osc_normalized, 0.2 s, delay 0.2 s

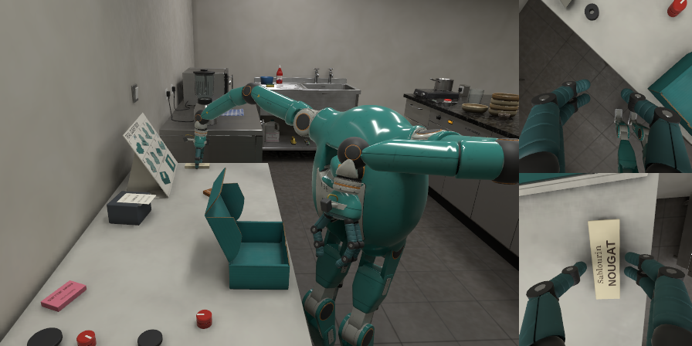R 177 -820 22, 11 -7 -99, -61 -79 -1, 54, tips 0 -36 145, 12 35 147, -12 35 147. L 487 256 170, 32 10 -94, 6 -99 -8, 44, tips 0 31 145, 12 -29 147, -12 -30 146. Base. Camera 1079 683 636, -61 -70 -36, -76 65 2

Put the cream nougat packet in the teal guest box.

[0.000, 0.000, 0.000, 0.000, 0.000, 0.000, 0.13, 0.000, 0.000, 0.000, 0.000, 0.000, 0.000, 0.000, 0.000, 0.000, 0.000, 0.000, 0.000, 0.000, 0.000, 0.000, 0.30, 0.000, 0.000, 0.000, 0.000, 0.000, 0.000, 0.000, 0.000, 0.000, 0.000, 0.000, 0.000]
